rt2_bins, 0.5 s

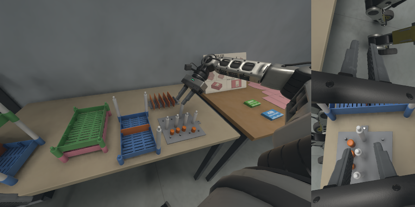R 415 -364 174, 3 65 -76, 100 -4 0, 34. L 298 190 156, -15 -55 -82, -96 27 0, 16. Base. Head -30 37. Camera 115 -44 472, 69 -40 -61, -50 -86 0

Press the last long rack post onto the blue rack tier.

0 144 83 114 129 128 119 177 128 128 128 128 128 128 219 128 128 128 128 128
